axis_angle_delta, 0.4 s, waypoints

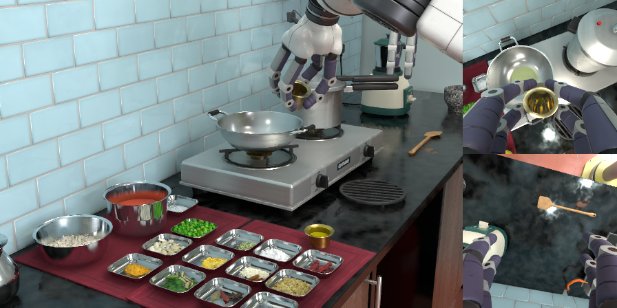R 517 -868 239, 0 0 -100, 0 100 0, 202, tips 29 -117 235, 29 116 235, -29 116 235, -29 -116 235. L 749 -147 275, 33 -28 -90, -65 -76 1, 18, tips 30 24 234, 29 -20 233, -29 -21 234, -29 26 234. Camera 390 1494 655, 29 -90 -31, -95 -31 -1

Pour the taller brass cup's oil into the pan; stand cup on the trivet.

right position: 0.0 0.0 0.0
left position: -10.1 -0.6 -0.3; rotation: 0.54 0.71 0.46 11.7; gripper: 0.3; thumb: 0.0 -0.9 -0.3; index: 0.0 1.3 -0.5; middle: 0.0 1.5 -0.5; ring: 0.0 -1.4 -0.5
